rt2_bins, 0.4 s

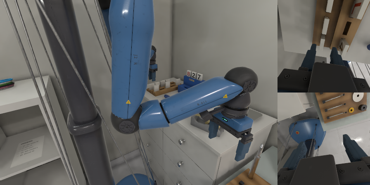R 305 -290 132, 0 0 -100, 0 -100 0, 94. L 392 474 109, 0 0 -100, 12 -99 0, 38. Base. Camera -63 -545 512, 28 86 -42, 94 -34 -7

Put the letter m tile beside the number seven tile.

0 128 128 128 128 128 128 0 125 131 120 128 128 128 152 128 128 128
